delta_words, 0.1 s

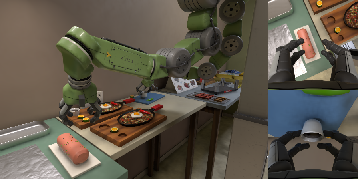R 56 316 1207, -41 83 38, -67 0 -74, 46, tips 19 -32 134, 18 29 131, -18 18 127, -18 -18 127. L -172 216 509, -18 86 47, 93 0 36, 49, tips 18 33 147, 18 -33 147, -18 -33 147, -18 33 146. Base. Camera 365, 0 23 97, 100 -1 0

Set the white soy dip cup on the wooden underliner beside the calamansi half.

R left 5 up 22 near 14 close 15t500510493i500488497m500499501r500500501 L right 0 open 1t500500500i500500500m500500500r500500501 B500500500
